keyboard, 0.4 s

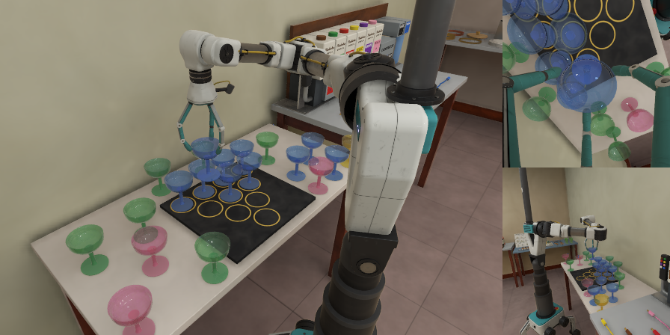R -136 512 908, 0 100 0, -21 0 -98, 87, tips 0 -49 199, 44 25 200, -42 25 199. Base. Camera 771, 0 55 84, 100 0 0

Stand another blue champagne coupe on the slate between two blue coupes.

> a2 f80 s3 x15 middle -1 -1 1
